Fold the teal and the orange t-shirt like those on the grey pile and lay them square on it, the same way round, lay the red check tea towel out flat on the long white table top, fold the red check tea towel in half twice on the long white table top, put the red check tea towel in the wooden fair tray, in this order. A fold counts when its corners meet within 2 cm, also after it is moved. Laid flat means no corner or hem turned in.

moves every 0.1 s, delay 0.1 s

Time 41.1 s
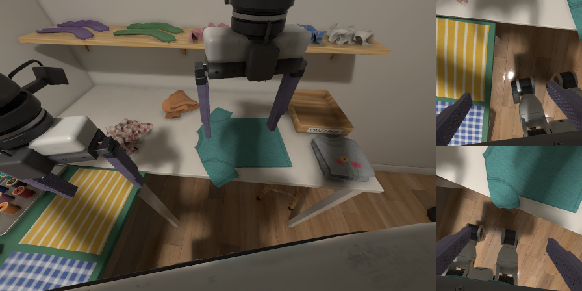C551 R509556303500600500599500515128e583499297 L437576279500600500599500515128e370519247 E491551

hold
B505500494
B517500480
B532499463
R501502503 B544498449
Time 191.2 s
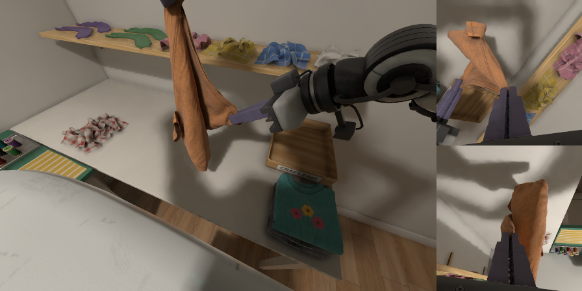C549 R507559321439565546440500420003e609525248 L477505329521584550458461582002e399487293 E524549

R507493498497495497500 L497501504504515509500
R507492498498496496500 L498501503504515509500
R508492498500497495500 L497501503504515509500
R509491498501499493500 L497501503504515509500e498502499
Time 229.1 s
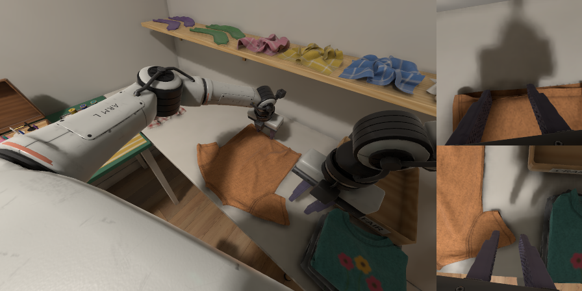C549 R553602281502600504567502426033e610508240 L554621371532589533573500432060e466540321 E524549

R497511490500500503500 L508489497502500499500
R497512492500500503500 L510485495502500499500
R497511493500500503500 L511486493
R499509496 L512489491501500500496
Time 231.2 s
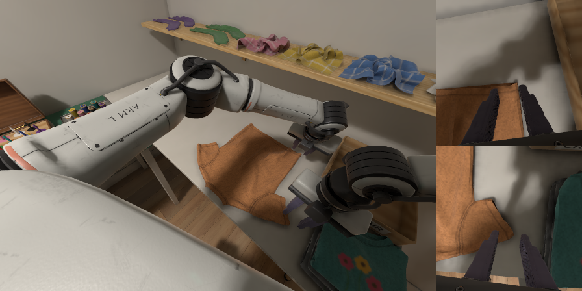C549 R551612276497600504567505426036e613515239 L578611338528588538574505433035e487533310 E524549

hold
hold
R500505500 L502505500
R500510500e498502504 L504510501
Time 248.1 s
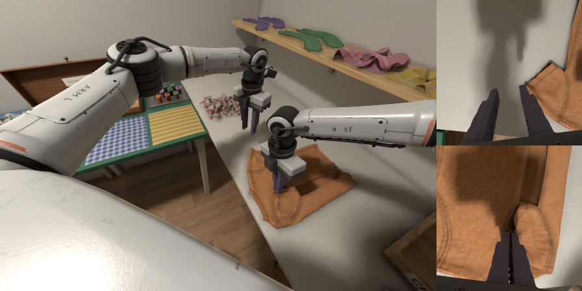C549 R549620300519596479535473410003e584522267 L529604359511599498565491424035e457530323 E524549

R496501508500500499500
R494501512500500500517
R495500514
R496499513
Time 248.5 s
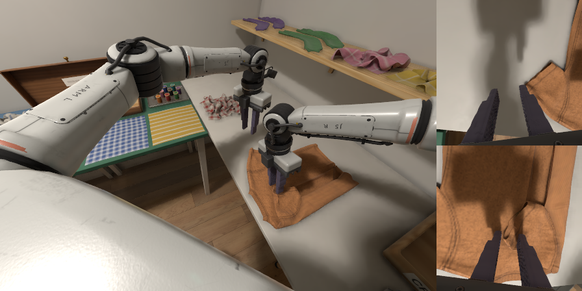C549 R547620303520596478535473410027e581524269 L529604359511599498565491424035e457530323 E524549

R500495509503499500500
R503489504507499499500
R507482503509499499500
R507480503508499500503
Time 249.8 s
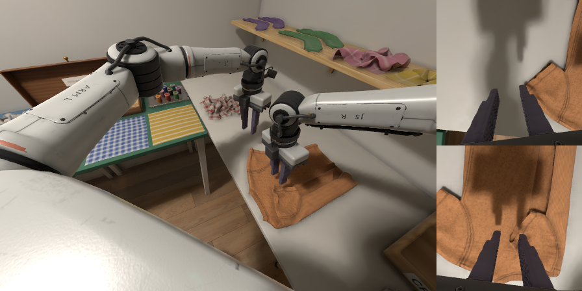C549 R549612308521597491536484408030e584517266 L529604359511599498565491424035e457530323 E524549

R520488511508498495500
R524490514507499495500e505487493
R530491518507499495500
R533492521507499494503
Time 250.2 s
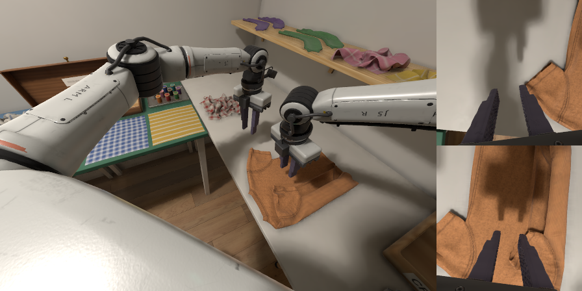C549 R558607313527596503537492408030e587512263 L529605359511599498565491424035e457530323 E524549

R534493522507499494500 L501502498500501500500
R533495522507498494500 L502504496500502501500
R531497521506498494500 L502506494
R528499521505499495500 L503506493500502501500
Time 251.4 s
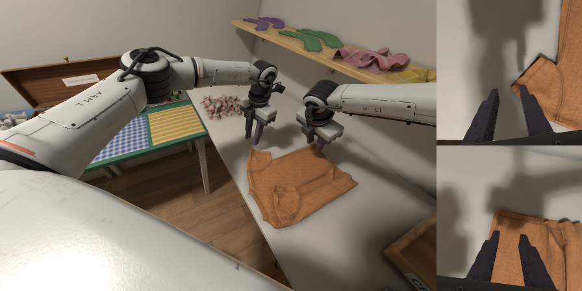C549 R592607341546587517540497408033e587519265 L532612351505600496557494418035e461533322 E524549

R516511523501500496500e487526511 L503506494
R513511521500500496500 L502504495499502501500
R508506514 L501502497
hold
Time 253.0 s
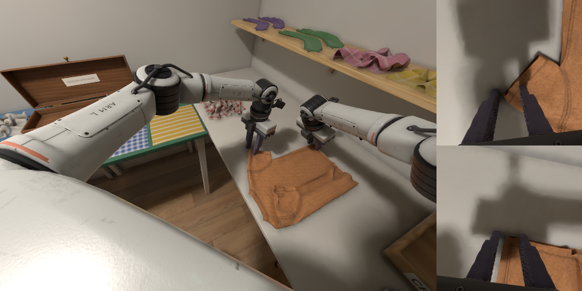C549 R605623354550585518540496408033e577540271 L534624348502600495554495416035e465540321 E524549

R501502498499500499500 L502503498
R501503498499501500493 L502503498499500500493
R501502498499501500500 L502503497499500499500
R501502498499501500497 L501503498499500499497
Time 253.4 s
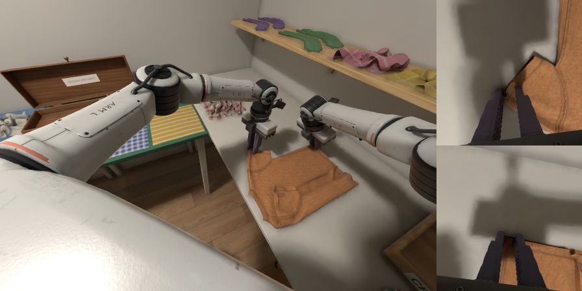C549 R605623353551584516539494408018e577540272 L534624347503600495554494416020e465540321 E524549

R501503497498501500500 L501503497498500499500
R501503497499500500496 L501503497498500500495
R501503497499500500500 L502503497499500500500
R501503498499500500497 L501503498500500500497
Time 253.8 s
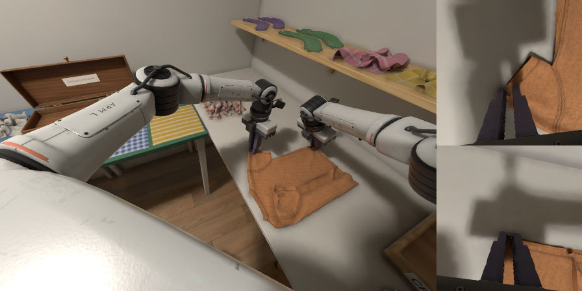C549 R606623352552584515538493408012e577540272 L535624346505600493554492416012e465540321 E524549

R501503497 L501503497
L501503498
R501503498 L501503498
hold
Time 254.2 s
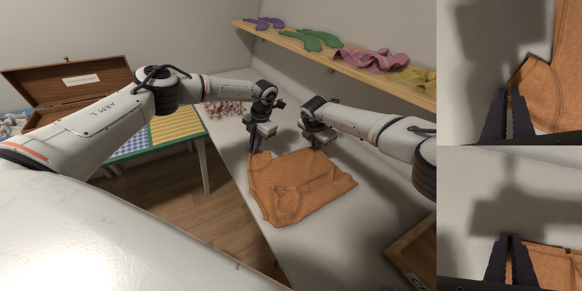C549 R606622351552584515538492408008e577540271 L536624345505600493554492416009e465540321 E524549

hold
R500503499500500501497 L500503498499500500497
hold
R500503498
R501503498499500500505 L501503498500500500504
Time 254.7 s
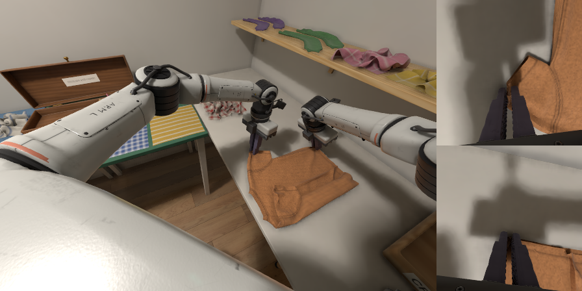C549 R606622351551584515538493408008e578539271 L536624345505600493554491417009e465540321 E524549

L500503499500500501510
L500504500500500501504
hold
hold
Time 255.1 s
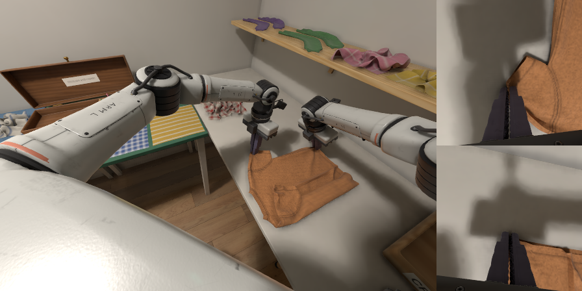C549 R606622351552584515538493408004e578539271 L536624345505600493555492417007e465540321 E524549

R500503500500500500490 L499503499499501500493
L499503499499501500493
L499504501500500500495
R500503499
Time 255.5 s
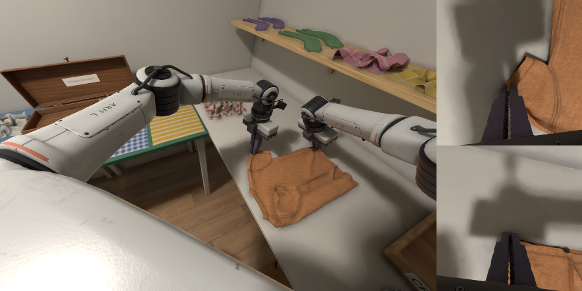C549 R606622351552584515538493408003e578539271 L536624345505600492554491416005e465540321 E524549

hold
hold
R500502499500500501500 L500499497501500501500
R500500499501499502500 L502494493502500501500
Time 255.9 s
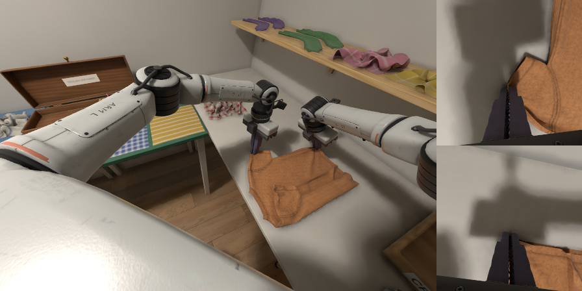C549 R606622351552584515538493408003e578539271 L536624345505600493554491416003e465540321 E524549

R501499498502499502500 L504489490503500501500
R501497497503499501500 L505485488504500501500
R501496496503498501500 L506484486504501502500
R502495497503497502500 L506483485504501502500
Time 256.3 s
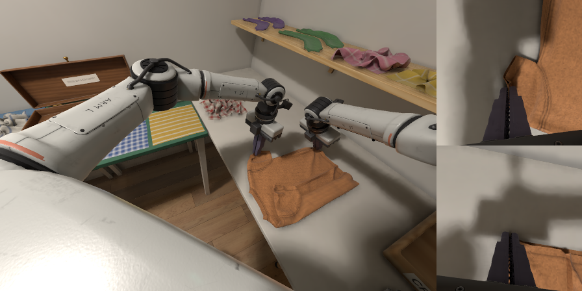C549 R607622350550585518540496408003e583536269 L537620340504600497554496416003e464536321 E524549

R502496496503498502500e518494490 L507483484504500502500
R501495496504498502500e519496490 L508482483504500501500
R502495496504498502500e518494489 L508481481504501501500
R502494496504498502500 L508480480504501501500
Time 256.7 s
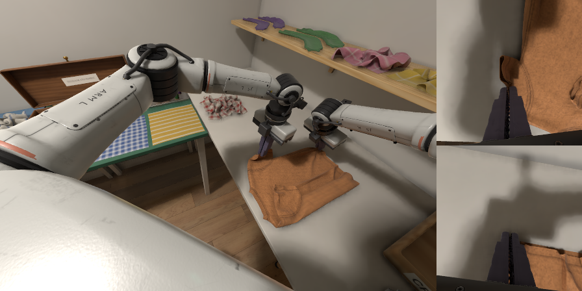C549 R607620348547585524543502410003e591532265 L540612333502600504554502416003e466530320 E524549

R502495495503498502500 L509480479504501500500
R502495495503498502500 L509480479504501500500
R502496495504498502500 L508484478504500500500
R502497494504498502500 L508489478505500500500
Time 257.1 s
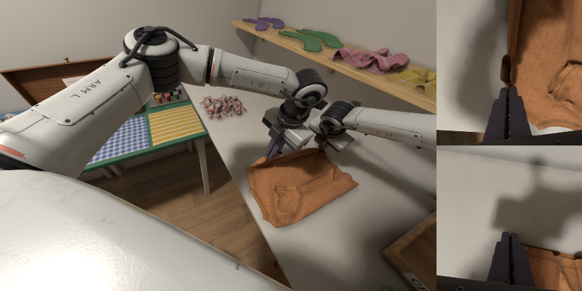C549 R608618346544585530546508411003e597529260 L544604324501599511552508415003e469524319 E524549

R502499494504498502500 L509498479505500501500
R502501494504498501500 L509506480505500501500
R502503494503499501500 L508513481505500501500
R502502495503499502500 L507516483505500501500
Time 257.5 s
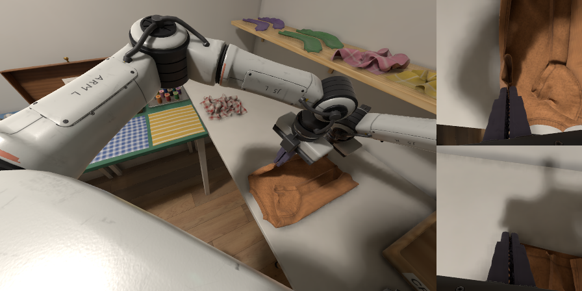C549 R609617344541583537548515414003e603527255 L548602315500598518552515416003e475521315 E524549

R502502495504498502500 L506517483504500501500e517502490
R502503495504498502500 L506516484504500501500
R502503495503498501500 L506514485504499501500
R501502496503498501500 L506513486504499501500
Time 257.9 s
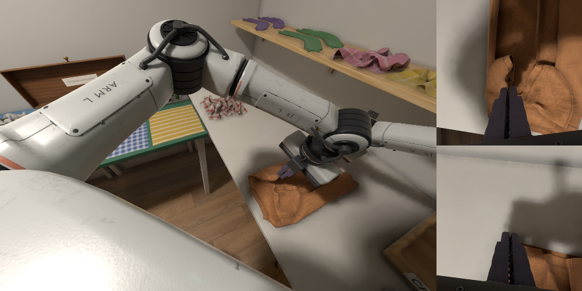C549 R610618342538582542550521416003e607527251 L551609308499597525552522418003e483522311 E524549

R500503497503498501500 L505512488503500501500
R501503496502498501500e508505491 L504511489503500501500
R501503497502499501500e508508491 L504510490503500501500
R501502497502499501500e507508492 L504509491
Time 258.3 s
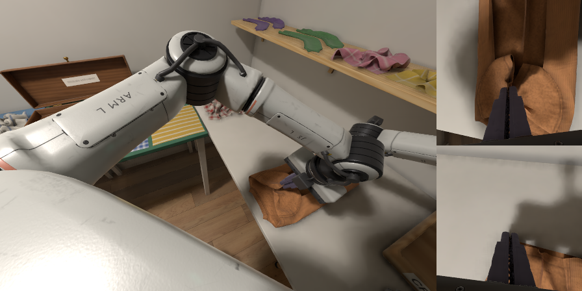C549 R610619340535581547552524418003e610528247 L553614302497595530552527419003e489524307 E524549

R501502497502499501500 L503508492502499501500
R501502498501499501500 L502506494
L501503496501500500500
hold
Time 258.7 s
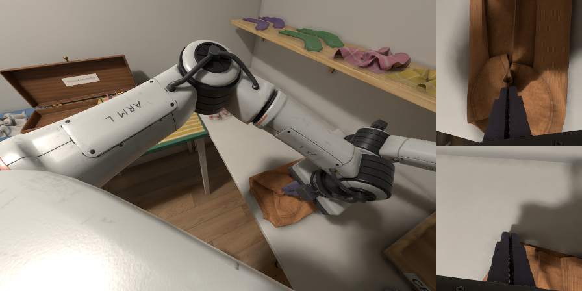C549 R610619339533580549553527420003e613530244 L554617299495594533553530421003e493526304 E524549

L500501500
hold
hold
hold
R500498502 L500499500
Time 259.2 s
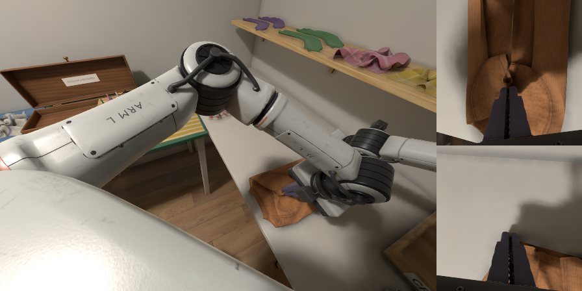C549 R610620339533580549553527420003e613530244 L555618298496594533553530421003e493526303 E524549

R499495505
R498494507499501499500 L500499500
R498494507498501499500 L500499500
R498494508498501499500 L500498500
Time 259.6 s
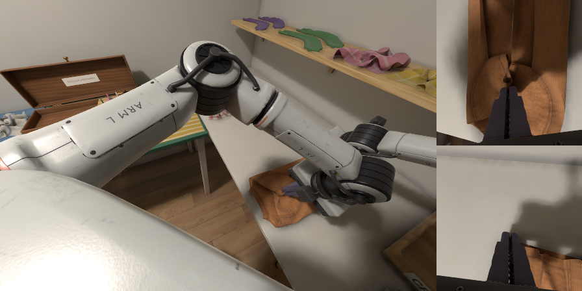C549 R610618341534581548552526419003e612529245 L555617298496594533553530421003e493526303 E524549

R498495509499501499500 L500498500499500499500
R497498510499501499500 L500498500
R496500511498501499500
R495501513498501499500 L500499500499500500500
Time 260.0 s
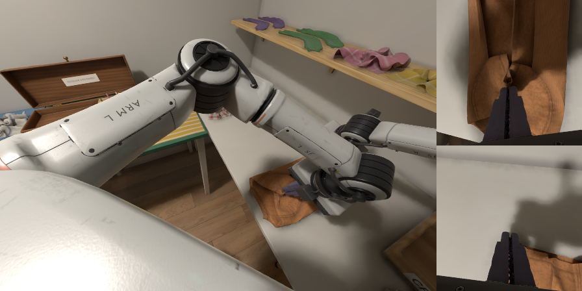C549 R609616345536582545551523417003e608529250 L555617298497595532553529420003e492526304 E524549

R495502515498502499500 L500498499
R496502513 L500498499
R497501510499501499500 L501498499499500500500
R499498505501500500500 L501498498
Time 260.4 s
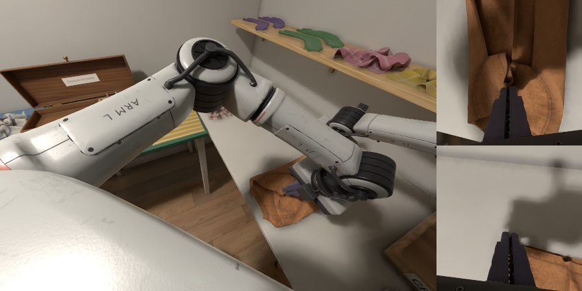C549 R607617350538582542550520416003e602531256 L555616298497595531553528420003e492525304 E524549

R501495499502498501500 L501499498498501499500
R503491494504497502500 L501499497498501499500
R504490492504497502500 L501499497498500500500
R504494491504497502500 L502500496498500500500
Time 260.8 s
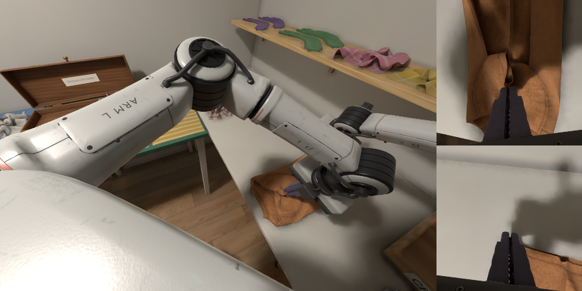C549 R607614350536581546552524418003e604530254 L555615297498596528552525419003e491525305 E524549

R504498491505497502500 L502500496498500500500
R504501489505497502500 L501501496498500501500
R504502488504497502500 L501501496
R504502489504497502500 L502501497499500500500
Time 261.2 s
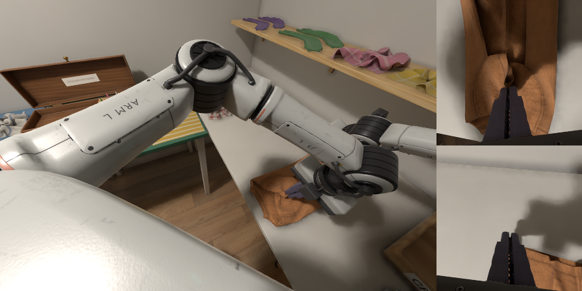C549 R609613345531579553555531422003e611529246 L556615295497597525552523418003e492526305 E524549

R504503490503498502500 L502501497499500500500
R503505491502498501500 L501502497498500500500
R503507492 L501502497
R503508493501500501500 L501502498499500500500
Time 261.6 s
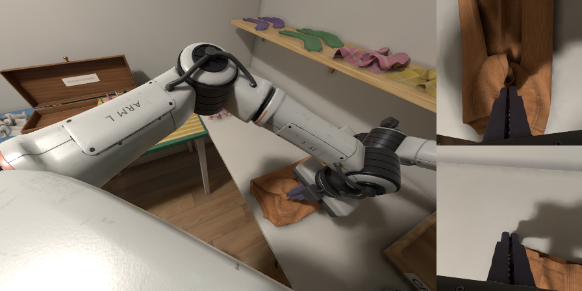C549 R611615341528577557556535425003e616530240 L556616294497597523552522418003e492527304 E524549

R502508494501500501500 L501502498
R502507495501499500500 L501502498
R502506496501499500500 L501502499499500500500
R501504497
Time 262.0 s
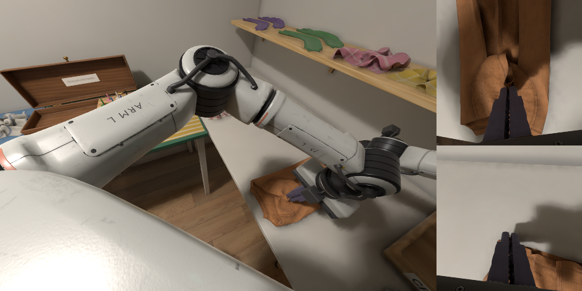C549 R612618338527576559557537426003e617532237 L557617293497597523552521417003e493528304 E524549

hold
hold
hold
R500501500500500500510 L500502499500500500510
R501501499500500500513 L500503499499500500513
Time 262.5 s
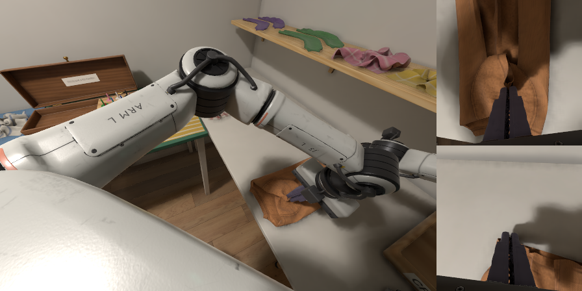C549 R612619338527576559557537426003e618532236 L557617293497598522552520417003e493528304 E524549

R501501497 L500503498
R502501495500500500505 L501501498499501499517
R503501493 L503501494498501498500
R504500492499501499504 L505500490496500498504
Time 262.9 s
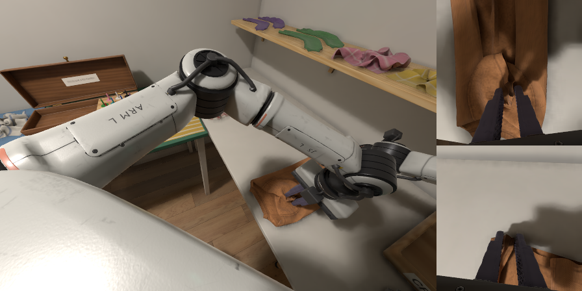C549 R613619336527576559557537426020e619532235 L557618292498598520552518416020e492529305 E524549

R505499490498501499500 L506500487495500498500
R506499488498501500504 L505500487495501497504
R505498486497502499500e502492495 L503498490495501497500
R503495487496503499503 L501495495495500497504
